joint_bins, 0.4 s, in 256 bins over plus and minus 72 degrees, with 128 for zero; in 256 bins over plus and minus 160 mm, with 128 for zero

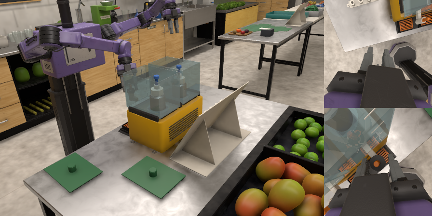R joints 112 8 68 92 -66 -99 145, 532 -6 225, 42 -26 -87, -52 -85 0, 48. L joints 132 79 79 96 -31 -128 42, 475 428 427, 27 -12 -96, -40 -92 0, 26. Torso joints 736. Base. Camera 1455 -804 718, -60 66 -45, 76 65 -4

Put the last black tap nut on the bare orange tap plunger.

134 130 132 128 136 122 127 131 128 128 128 128 128 128 128 69 128 128 128 128
